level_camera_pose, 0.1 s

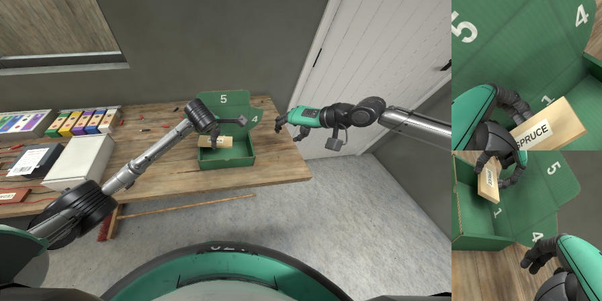R 218 386 374, -2 96 26, -80 -17 57, 50, tips 15 14 125, 23 79 125, 6 80 125, -9 40 66, -21 40 59. L -40 428 385, 0 100 -1, -5 -1 -100, 44, tips 15 -15 124, 24 -74 125, 6 -74 125, -10 -43 56, -22 -42 51. Base. Head 1 50. Camera 533, 0 79 61, 100 0 0
R555597344498596526420483557050t500500500i500500500m500500500r500500500l500500500 L490607346500600499495499400044t500500500i500500500m500500500r500500500l500500500 B500500500 E500500

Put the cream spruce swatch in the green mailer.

Rm500500499 L497607347500600500508500400030t502476496i499514497m499511497
